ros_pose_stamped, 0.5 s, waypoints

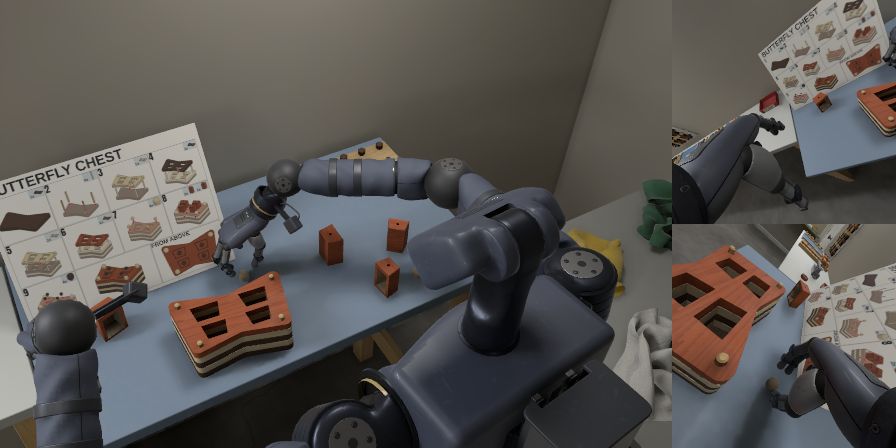R 616 73 40, 0 0 -100, 25 97 0, 35, tips 15 22 124, 24 72 125, 6 72 125, -10 40 66, -22 39 59. L 420 450 252, 1 0 -100, -100 -10 -1, 96, tips 15 13 123, 24 -105 124, 6 -106 126, -10 -40 66, -21 -39 59. Base. Camera -297 500 1147, 57 -42 -71, -58 -81 1
right_pose: {position: {x: 0.6160, y: 0.0733, z: 0.0398}, orientation: {x: 0.129, y: 0.992, z: 0.001, w: 0.002}}
right_gripper: {position: 0.0346}
right_thumb: {thumb_x: 0.0151, thumb_y: 0.0221, thumb_z: 0.1241}
right_index: {index_x: 0.0238, index_y: 0.0719, index_z: 0.1253}
right_middle: {middle_x: 0.0060, middle_y: 0.0715, middle_z: 0.1251}
right_ring: {ring_x: -0.0099, ring_y: 0.0398, ring_z: 0.0659}
right_little: {little_x: -0.0216, little_y: 0.0386, little_z: 0.0590}
left_pose: {position: {x: 0.4203, y: 0.4503, z: 0.2521}, orientation: {x: -0.740, y: 0.672, z: -0.002, w: 0.002}}
left_gripper: {position: 0.0960}
left_thumb: {thumb_x: 0.0148, thumb_y: 0.0128, thumb_z: 0.1227}
left_index: {index_x: 0.0238, index_y: -0.1055, index_z: 0.1244}
left_middle: {middle_x: 0.0065, middle_y: -0.1060, middle_z: 0.1255}
left_ring: {ring_x: -0.0097, ring_y: -0.0401, ring_z: 0.0663}
left_little: {little_x: -0.0214, little_y: -0.0390, little_z: 0.0591}
base: {forward: 0.0000, left: 0.0000, turn_left: 0.000}

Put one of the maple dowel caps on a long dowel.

right_pose: {position: {x: 0.6171, y: 0.0722, z: 0.0170}, orientation: {x: 0.130, y: 0.992, z: 0.001, w: 0.001}}
right_gripper: {position: 0.0345}
right_thumb: {thumb_x: 0.0153, thumb_y: 0.0218, thumb_z: 0.1241}
right_index: {index_x: 0.0238, index_y: 0.0718, index_z: 0.1248}
right_middle: {middle_x: 0.0060, middle_y: 0.0718, middle_z: 0.1248}
right_ring: {ring_x: -0.0099, ring_y: 0.0399, ring_z: 0.0658}
right_little: {little_x: -0.0213, little_y: 0.0386, little_z: 0.0589}
left_pose: {position: {x: 0.4204, y: 0.4501, z: 0.2521}, orientation: {x: -0.740, y: 0.672, z: -0.002, w: 0.002}}
left_thumb: {thumb_x: 0.0150, thumb_y: 0.0124, thumb_z: 0.1224}
left_index: {index_x: 0.0239, index_y: -0.1051, index_z: 0.1249}
left_middle: {middle_x: 0.0064, middle_y: -0.1062, middle_z: 0.1255}
left_ring: {ring_x: -0.0098, ring_y: -0.0404, ring_z: 0.0658}
left_little: {little_x: -0.0212, little_y: -0.0390, little_z: 0.0592}
